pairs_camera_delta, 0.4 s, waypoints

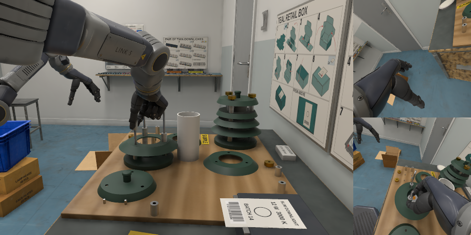R -108 15 704, -38 85 36, 35 -23 91, 2, tips 16 34 124, 16 58 126, 7 45 63, -10 43 56, -22 42 51. L -383 -69 1097, 0 97 25, -79 15 -60, 96, tips 15 12 123, 21 -106 124, 4 -106 125, -13 -107 122, -28 -104 102. Base. Camera 321, 0 -97 -25

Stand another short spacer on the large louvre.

R: position x=+0 y=+40 z=+10 rotation rx=+0.0 ry=+0.1 rz=-0.2 grip=-2 thumb thumb_x=+3 thumb_y=+22 thumb_z=-8 index index_x=+4 index_y=-22 index_z=-9 middle middle_x=+0 middle_y=+0 middle_z=+0 ring ring_x=+0 ring_y=+0 ring_z=-1 little little_x=+0 little_y=+0 little_z=+0 | L: position x=+0 y=+0 z=+0 rotation rx=+0.0 ry=+0.0 rz=-0.1 | base forward=+0 left=+0 turn_left=+0.0
